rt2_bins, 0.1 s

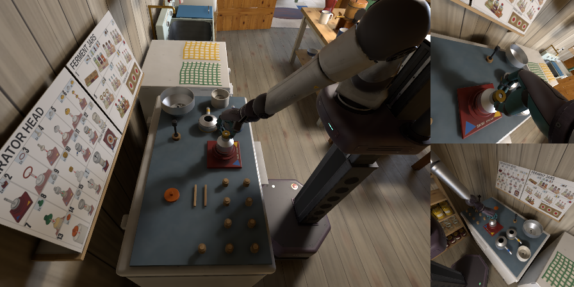R 485 -7 159, 4 -2 -100, 75 -66 4, 28, tips 15 25 125, 24 68 125, 7 69 125, -10 40 66, -22 39 60. Base. Camera 562 585 801, -4 -64 -77, -100 1 4

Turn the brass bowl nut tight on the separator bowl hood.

0 128 128 128 128 128 128 222 128 133 127 128 129 127 128 129 128 128 128 127 128 128 128 128 128 128
